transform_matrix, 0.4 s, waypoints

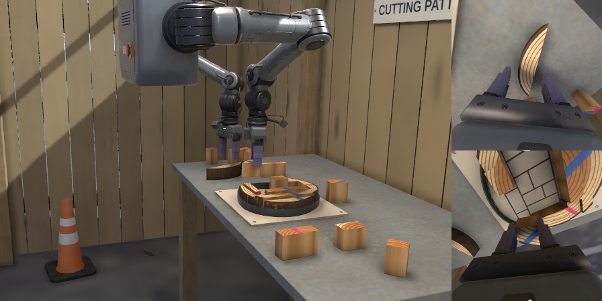R 338 19 138, 0 0 -100, -28 -96 0, 42. L 360 321 94, 0 0 -100, -33 94 0, 63. Base. Camera -337 -1415 520, 36 91 -21, 93 -36 1
right matrix: 0.959 -0.282 -0.003 0.338 -0.282 -0.959 -0.003 0.019 -0.002 0.004 -1.000 0.138; gripper: 0.042
left matrix: -0.944 -0.331 0.001 0.360 -0.331 0.944 0.003 0.321 -0.002 0.002 -1.000 0.094; gripper: 0.063
base: 0.000 0.000 0.000

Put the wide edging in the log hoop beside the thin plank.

right matrix: 0.999 -0.046 -0.004 0.332 -0.046 -0.999 0.001 0.041 -0.004 -0.001 -1.000 0.128; gripper: 0.035
left matrix: -0.944 -0.330 0.000 0.360 -0.330 0.944 0.003 0.320 -0.001 0.002 -1.000 0.094
